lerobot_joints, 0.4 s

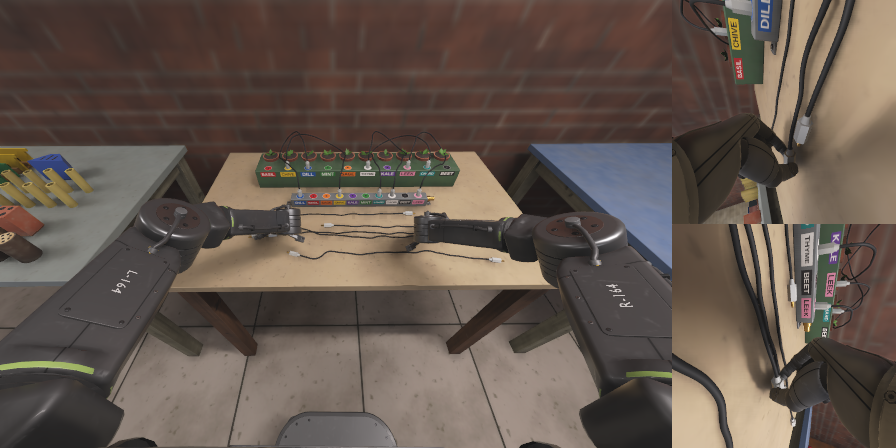R joints 79 32 -122 68 29 -63 60, 639 -347 818, 0 -71 -71, 100 1 0, 3, tips 13 28 104, 14 49 106, 5 37 55, -8 34 49, -18 33 44. L joints 79 14 -126 56 46 -74 67, 634 264 818, -16 69 -71, -97 -23 0, 2, tips 13 -29 104, 13 -52 104, 5 -36 55, -8 -34 50, -17 -34 45. Torso joints 739. Base. Camera 136 0 1408, 68 1 -73, 1 -100 0
{"right_j1.pos": 79.1, "right_j2.pos": 31.5, "right_j3.pos": -121.6, "right_j4.pos": 68.0, "right_j5.pos": 29.2, "right_j6.pos": -62.5, "right_j7.pos": 60.2, "right_grip.pos": 3, "right_thumb_x.pos": 13.0, "right_thumb_y.pos": 27.9, "right_thumb_z.pos": 104.3, "right_index_x.pos": 13.7, "right_index_y.pos": 49.3, "right_index_z.pos": 105.5, "right_middle_x.pos": 5.1, "right_middle_y.pos": 37.4, "right_middle_z.pos": 54.9, "right_ring_x.pos": -8.0, "right_ring_y.pos": 33.5, "right_ring_z.pos": 48.8, "right_little_x.pos": -17.7, "right_little_y.pos": 33.4, "right_little_z.pos": 44.2, "left_j1.pos": 79.5, "left_j2.pos": 14.0, "left_j3.pos": -126.2, "left_j4.pos": 56.2, "left_j5.pos": 46.0, "left_j6.pos": -74.5, "left_j7.pos": 66.8, "left_grip.pos": 3, "left_thumb_x.pos": 13.4, "left_thumb_y.pos": -29.0, "left_thumb_z.pos": 103.9, "left_index_x.pos": 13.0, "left_index_y.pos": -51.6, "left_index_z.pos": 104.3, "left_middle_x.pos": 5.1, "left_middle_y.pos": -36.3, "left_middle_z.pos": 55.1, "left_ring_x.pos": -8.1, "left_ring_y.pos": -33.8, "left_ring_z.pos": 49.7, "left_little_x.pos": -17.4, "left_little_y.pos": -34.0, "left_little_z.pos": 44.6, "t1.pos": 738.8, "forward.pos": 0.0, "left.pos": 0.0, "turn_left.pos": 0.0}

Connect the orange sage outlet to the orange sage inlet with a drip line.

{"right_j1.pos": 87.5, "right_j2.pos": 34.2, "right_j3.pos": -116.6, "right_j4.pos": 76.3, "right_j5.pos": 38.8, "right_j6.pos": -68.8, "right_j7.pos": 62.0, "right_grip.pos": 0, "right_thumb_x.pos": 13.8, "right_thumb_y.pos": 38.8, "right_thumb_z.pos": 100.4, "right_index_x.pos": 14.7, "right_index_y.pos": 38.6, "right_index_z.pos": 101.6, "right_middle_x.pos": 5.1, "right_middle_y.pos": 37.3, "right_middle_z.pos": 54.0, "right_ring_x.pos": -8.9, "right_ring_y.pos": 35.3, "right_ring_z.pos": 47.0, "right_little_x.pos": -17.5, "right_little_y.pos": 33.8, "right_little_z.pos": 43.5, "left_j1.pos": 89.4, "left_j2.pos": 20.6, "left_j3.pos": -120.6, "left_j4.pos": 70.9, "left_j5.pos": 50.0, "left_j6.pos": -78.5, "left_j7.pos": 71.9, "left_grip.pos": 0, "left_thumb_x.pos": 13.3, "left_thumb_y.pos": -39.0, "left_thumb_z.pos": 100.9, "left_index_x.pos": 14.5, "left_index_y.pos": -42.3, "left_index_z.pos": 102.1, "left_middle_x.pos": 5.1, "left_middle_y.pos": -36.3, "left_middle_z.pos": 54.0, "left_ring_x.pos": -8.2, "left_ring_y.pos": -34.3, "left_ring_z.pos": 48.2, "left_little_x.pos": -17.8, "left_little_y.pos": -34.9, "left_little_z.pos": 42.8, "t1.pos": 738.9, "forward.pos": 0.1, "left.pos": 0.0, "turn_left.pos": 0.0}
